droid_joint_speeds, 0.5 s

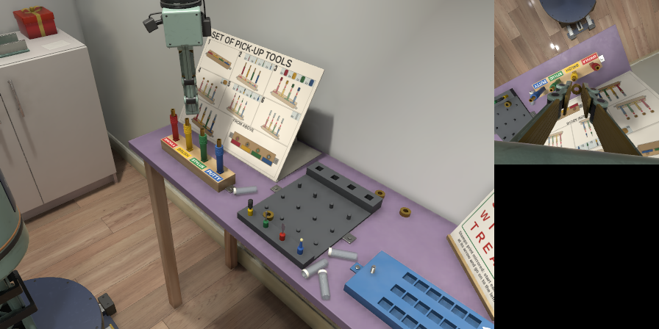R joints 19 29 128 -2 22 -163, 577 -198 163, 1 -2 -100, 57 82 -1, 24. Torso joints 146. Camera 74 -961 637, 54 59 -59, 74 -67 1

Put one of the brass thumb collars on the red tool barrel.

[-0.18, -0.03, 0.15, 0.00, -0.12, 0.05, 1.00, 0.000]
